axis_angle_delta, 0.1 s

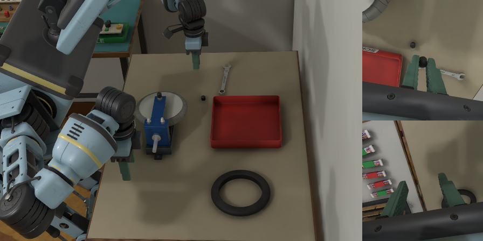R 357 -340 236, -1 0 -100, 0 100 0, 52. L 482 233 135, 0 -1 -100, 0 100 -1, 14. Base. Camera 679 -1379 1322, -12 74 -66, 99 9 -9

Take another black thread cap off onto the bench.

right position: 0.0 0.0 0.0
left position: 1.0 2.0 -4.9; rotation: 0.72 -0.69 0.00 0.3; gripper: 0.0
base: 0.0 0.0 0.0
